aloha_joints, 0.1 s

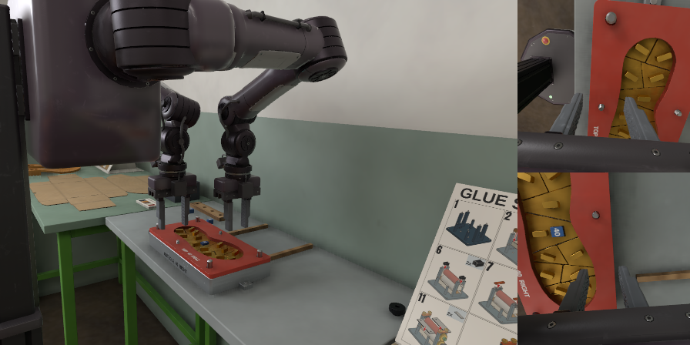R joints 94 0 -113 92 -66 4 93, 397 63 93, 0 0 -100, 100 -1 0, 37. L joints 90 46 -116 137 -72 -19 86, 272 162 93, 0 -1 -100, 100 -2 0, 51. Torso joints 826. Base. Camera -119 -672 399, 61 77 -19, 79 -62 3
[1.563, 0.808, -2.023, 2.388, -1.248, -0.338, 1.509, 0.47, 1.646, -0.007, -1.980, 1.599, -1.158, 0.061, 1.616, 0.34, 0.826, 0.000, 0.000, 0.000]

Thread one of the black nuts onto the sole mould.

[1.562, 0.796, -2.020, 2.387, -1.252, -0.335, 1.521, 0.47, 1.647, 0.002, -1.980, 1.607, -1.156, 0.059, 1.615, 0.34, 0.826, 0.000, 0.000, 0.000]
